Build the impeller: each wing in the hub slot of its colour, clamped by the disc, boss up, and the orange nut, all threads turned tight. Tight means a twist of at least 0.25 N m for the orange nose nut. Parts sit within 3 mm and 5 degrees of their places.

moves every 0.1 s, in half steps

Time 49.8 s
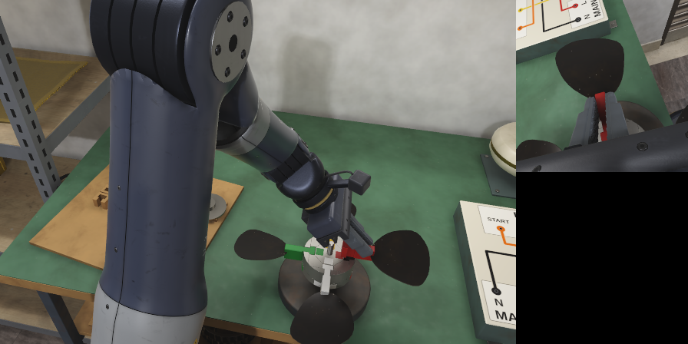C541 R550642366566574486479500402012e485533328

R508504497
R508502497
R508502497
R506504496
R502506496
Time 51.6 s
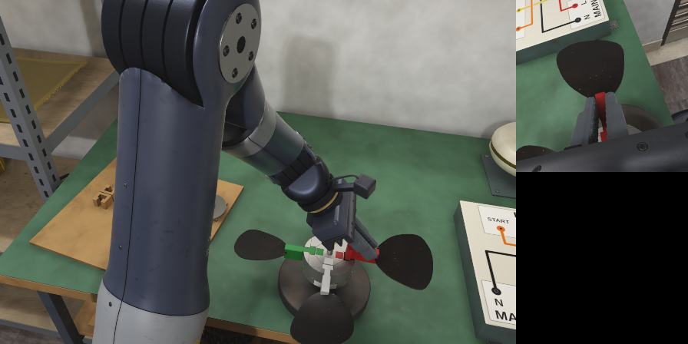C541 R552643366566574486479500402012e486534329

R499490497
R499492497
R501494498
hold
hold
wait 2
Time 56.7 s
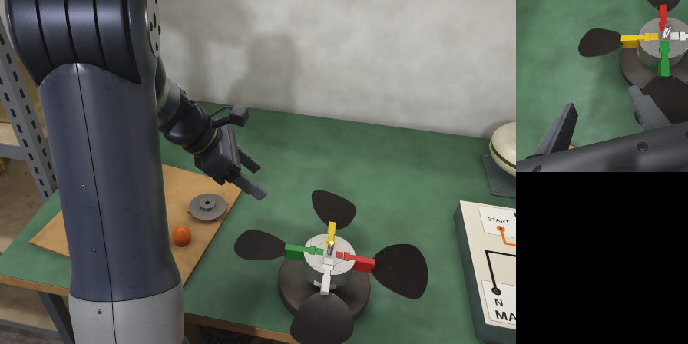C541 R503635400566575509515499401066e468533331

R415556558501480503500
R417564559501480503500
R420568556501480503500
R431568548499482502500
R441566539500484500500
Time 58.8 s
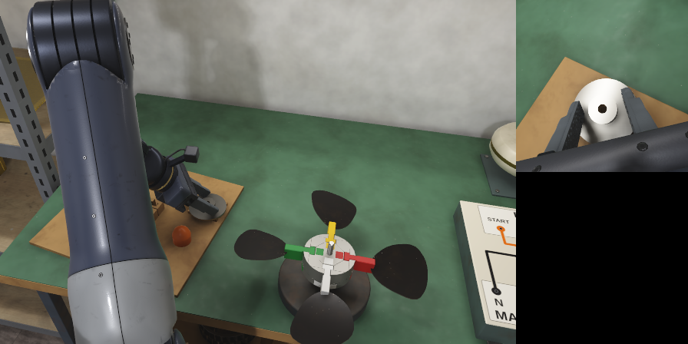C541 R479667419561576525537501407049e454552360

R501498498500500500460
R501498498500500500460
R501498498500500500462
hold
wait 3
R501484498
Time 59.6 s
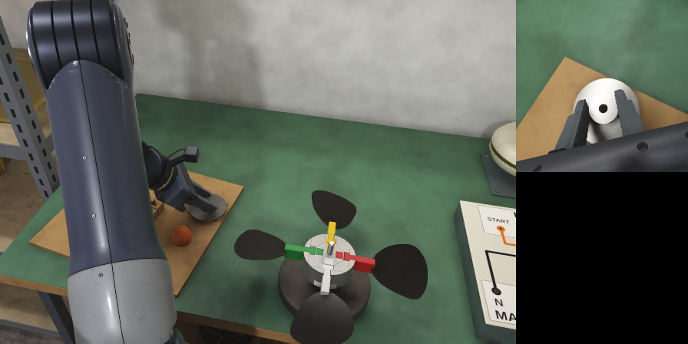C541 R479667419561576525537501407033e454552360

R503464497
R513436490500504500500
R524414480500508500500
R544406465500510500500
R561408451500514500500
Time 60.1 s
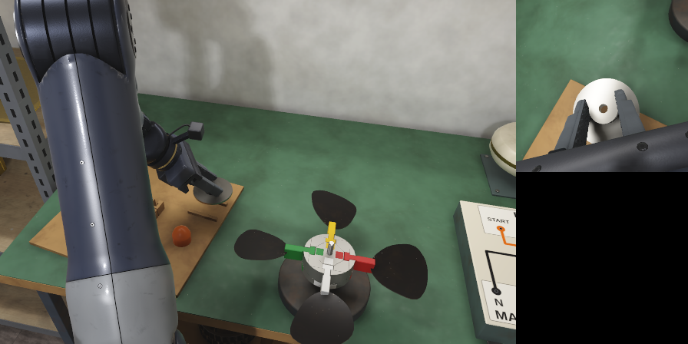C541 R485649415562576522533500405033e459542348

R575418439501516498500
R582434434501518498500
R588448430500518500500
R594458426500518500500
R598472423500516500500
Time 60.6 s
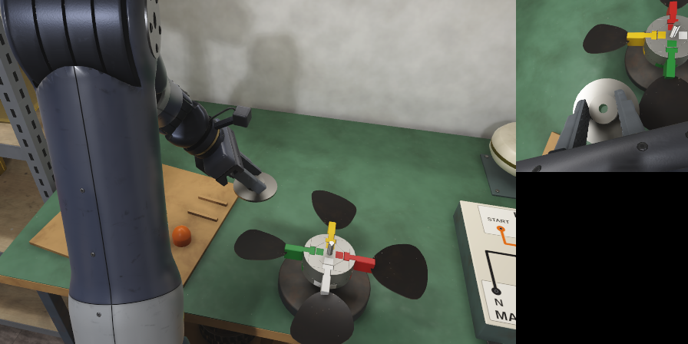C541 R507633397564576512517501402033e470532328

R598484423498516499500
R592496425499516497500
R581506435501514498500
R561512453500510500500
R537510471500506500500
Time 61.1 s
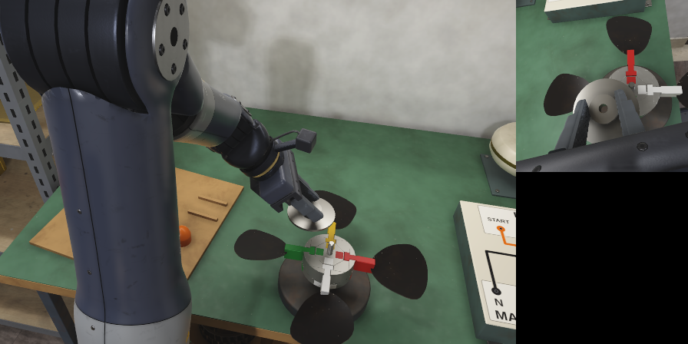C541 R530632379565576503505501400033e475530319

R516506488
R504502495
hold
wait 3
R500500500
hold
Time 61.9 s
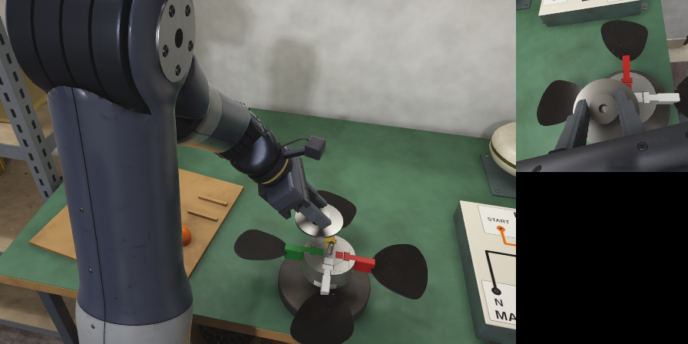C541 R532634378565576503504501400033e476530319

R500498500
hold
hold
R505500489
R512502479500502500500
R520506465
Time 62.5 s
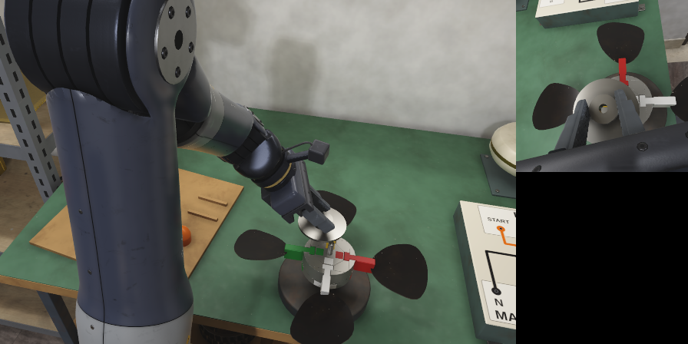C541 R534634375565576502503501400033e476530318

R525510459
R519514467
R510514483
R502510495
hold
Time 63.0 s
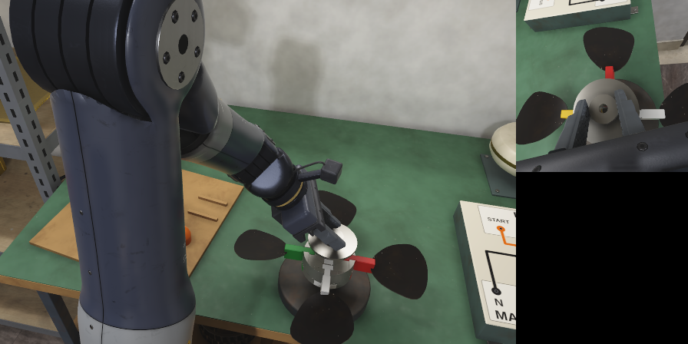C541 R537638369566576502503500400033e477530317

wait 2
R501500498
R501502498
R501504498
R500508500
R500508500
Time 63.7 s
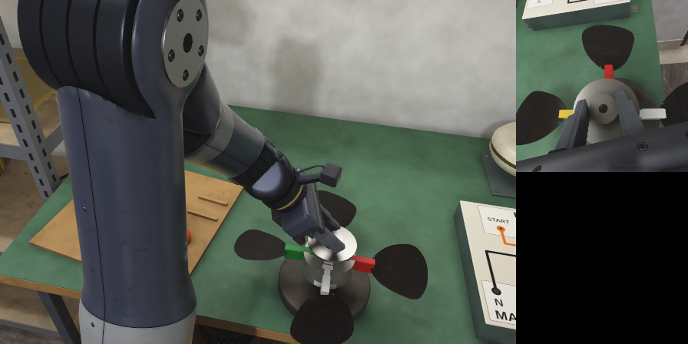C541 R537639369565576502503500400033e478530319

R500508500
R501508498
R501510498
R501510498
R501508498
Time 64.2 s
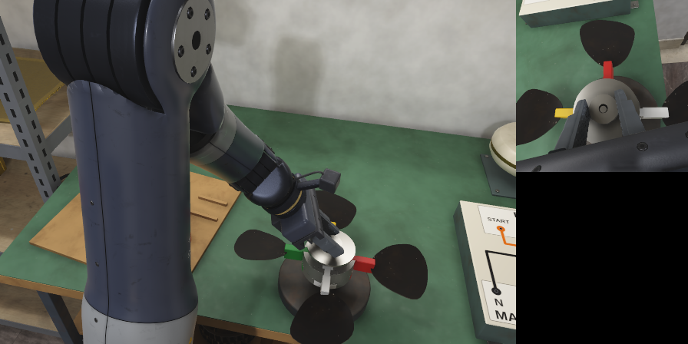C541 R537642369565576502503500400033e479531321

R501508498
R501508498
R501510498
R501510498
R501510498
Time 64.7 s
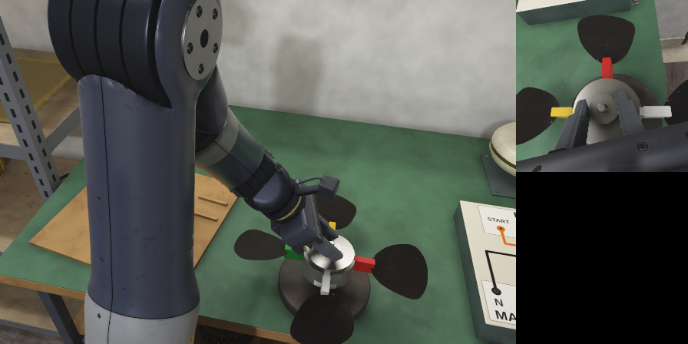C541 R537645369565576502503500400033e480531324

R501508498
R501506498
hold
hold
R501498498
hold
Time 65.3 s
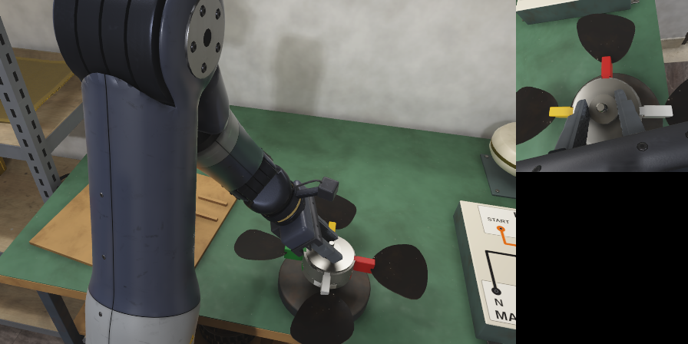C541 R537646369566575502503501400033e480532325

hold
hold
R501500498500500500519
hold
hold
hold
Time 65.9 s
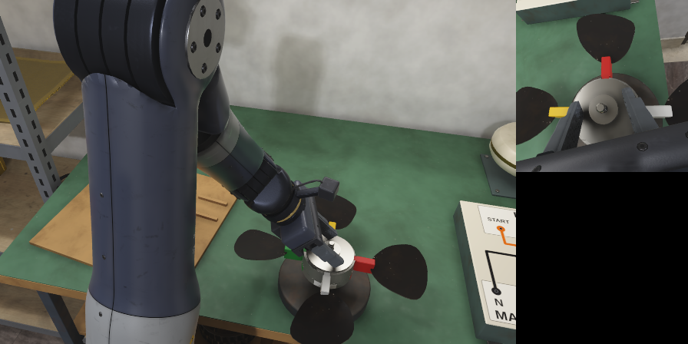C541 R537646369565576502503500400052e480532325

R500498500
R500490500
R500478500
R498460499
R495444502502498501518
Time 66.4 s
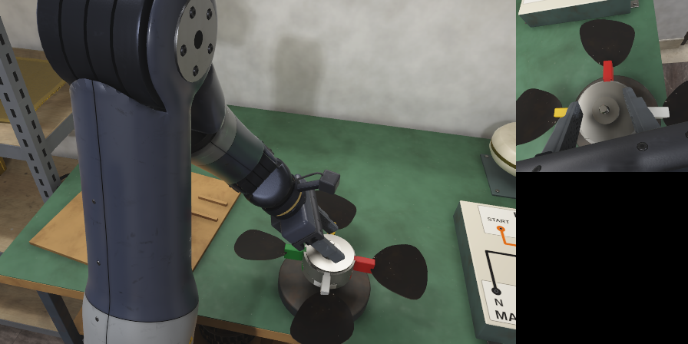C541 R537642370565576502503500400052e478531321

R476428509501494507500
R454420519498490514500
R425434530497484521500
R403460540497480527500
R392490546494480528500
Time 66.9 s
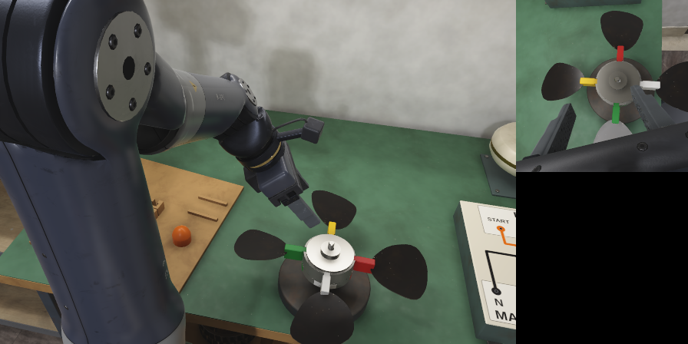C541 R521624376553584509514501401070e471528304

R387516546494480528500
R388536544494480528500
R392548542491478529500
R394562541490478528500
R400570539490480528500
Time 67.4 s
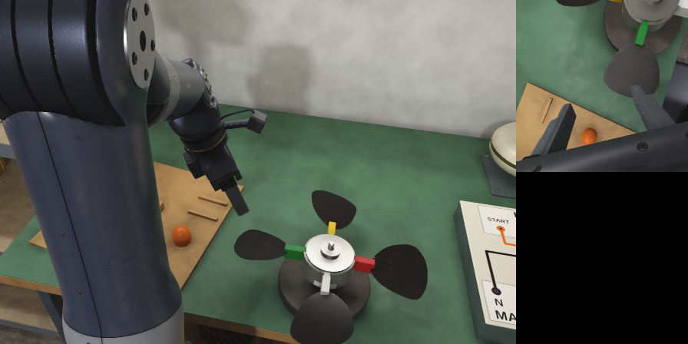C541 R491633388528595510534500406070e471529314

R407578533490480528500
R413584529488480527500
R425582526489480524500
R436578520490482522500
R455560513491488516500
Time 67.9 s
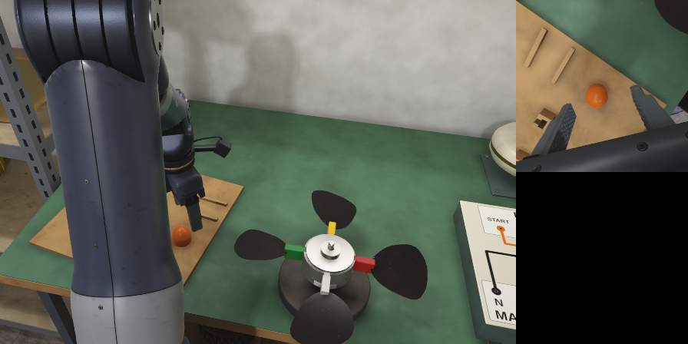C541 R469654397505600503551500414070e468535336

R473540506493492510500
R488520501
hold
hold
hold
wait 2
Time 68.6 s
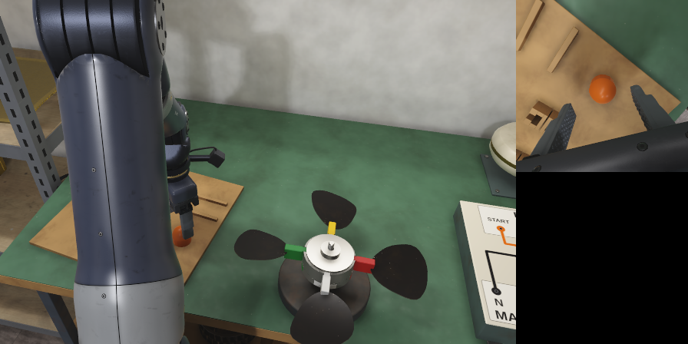C541 R465659398501600500554500416070e467538342

R503498497
hold
hold
hold
R501508498499500502482
R502518496
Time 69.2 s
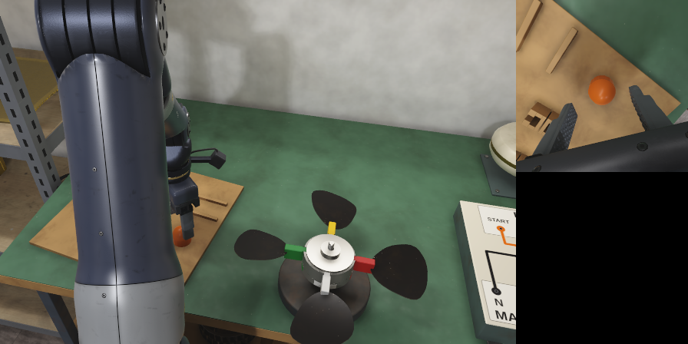C541 R466661398500600500554500416062e468538342

R503526497
R502530496
R501532498
R501530498
R501526498
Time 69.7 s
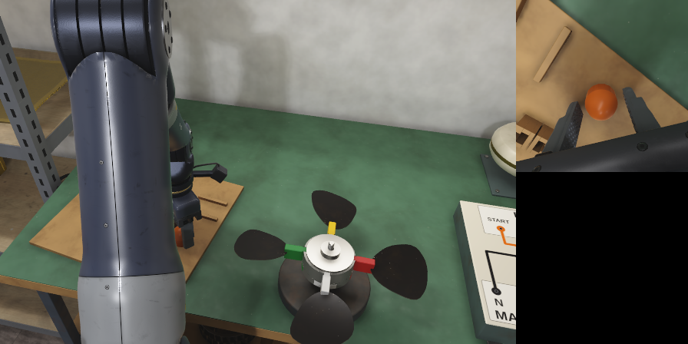C541 R466669397500600500554500416052e468542348

R501520498
R501510498
hold
hold
R501498498500500500460
R501498498500500500460
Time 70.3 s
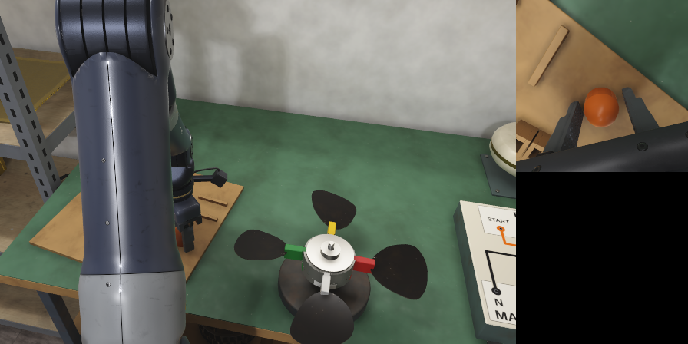C541 R466671397500600500554500416046e467543350

R501498498502500501460
R501500498502500501460
R501500498500500500490
R501500498500500500490
R501500498500500500490
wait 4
R501484498
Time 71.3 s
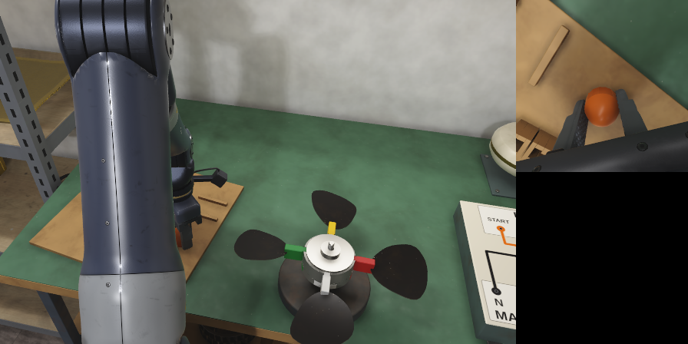C541 R466671397500600500554500416036e467543350

R503466497
R511440494
R524418491
R543406482
R563406476
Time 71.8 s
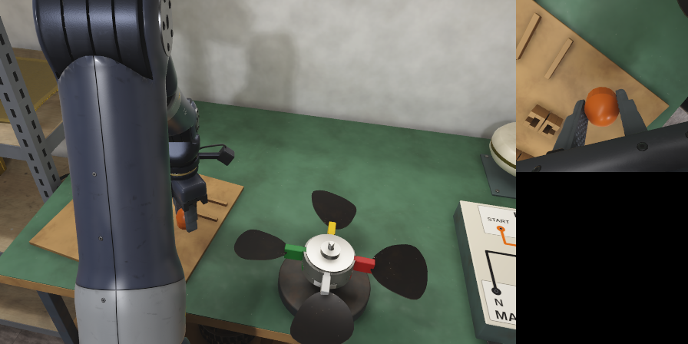C541 R471654395500600500554500416036e470535336

R580416468
R591428464
R599442461
R604456459
R609468457
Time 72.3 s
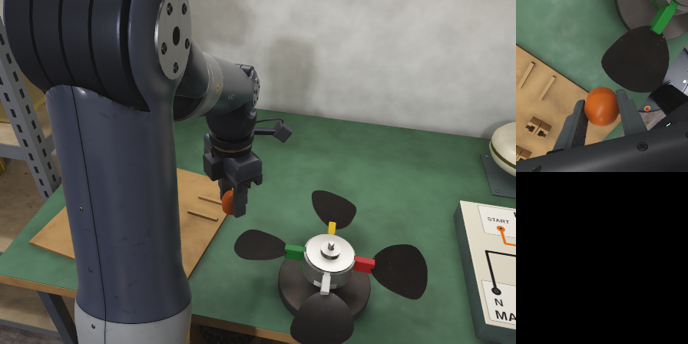C541 R496636385500600500554501416036e476530319

R612480456
R614492456500500500500
R612504456
R606518458
R592526465498498499500
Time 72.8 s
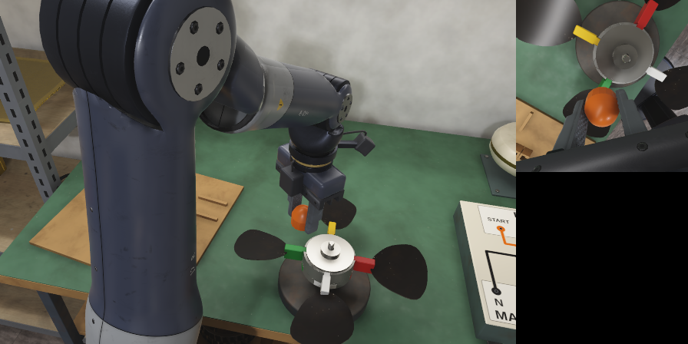C541 R525634373499600501554501416036e483530317

R569526474
R542520484
R518510493501500498500
hold
hold
